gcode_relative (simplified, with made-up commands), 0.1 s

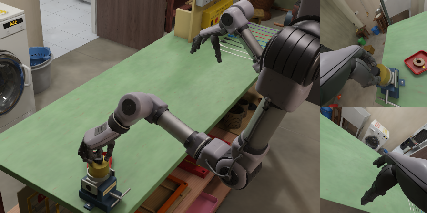R 530 -277 287, 0 0 -100, 100 0 0, 96, tips 15 -12 123, 26 105 124, 5 106 125, -16 106 122, -40 102 103. L 499 326 168, 0 -1 -100, -74 -68 1, 32, tips 15 -23 124, 23 -70 125, 5 -70 125, -11 -40 66, -27 -37 59. Base. Camera -201 990 987, 50 -67 -55, -78 -62 6

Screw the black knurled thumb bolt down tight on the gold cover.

T2 G91 G1 X0.0 Y0.0 Z0.0 A0.0 B-0.1 C11.7 S32.1
